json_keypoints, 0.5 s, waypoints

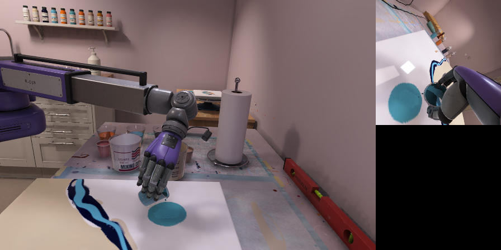R 194 -709 122, -32 10 -94, -76 -62 20, 45, tips 14 15 122, 21 76 123, 4 75 123, -12 70 120, -27 71 108. Camera -112 -1068 450, 70 63 -33, 68 -73 6
{"arm": {"points": [233.0, -721.7, 234.4, 219.0, -689.3, 115.2, 169.1, -729.6, 128.0], "thumb": [14.3, 14.7, 122.2], "index": [20.7, 75.6, 122.8], "middle": [3.7, 74.5, 123.3], "ring": [-12.2, 69.6, 119.6], "little": [-27.2, 70.9, 107.6]}}

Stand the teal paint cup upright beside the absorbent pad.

{"arm": {"points": [187.5, -682.1, 243.2, 211.6, -692.5, 123.5, 170.5, -721.2, 128.3], "thumb": [15.7, 28.2, 119.7], "index": [20.5, 69.2, 122.2], "middle": [4.1, 68.9, 122.0], "little": [-27.2, 71.2, 107.6]}}
